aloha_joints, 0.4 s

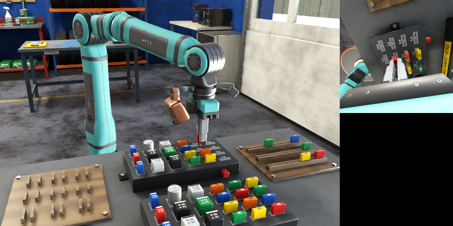R joints -32 -6 105 0 80 118, 516 280 79, 0 0 -100, 100 7 0, 8. Camera 1283 1 460, -91 22 -36, 23 97 0
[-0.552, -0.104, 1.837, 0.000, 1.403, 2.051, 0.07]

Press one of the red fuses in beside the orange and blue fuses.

[-0.550, -0.105, 1.861, -0.004, 1.382, 2.050, 0.00]
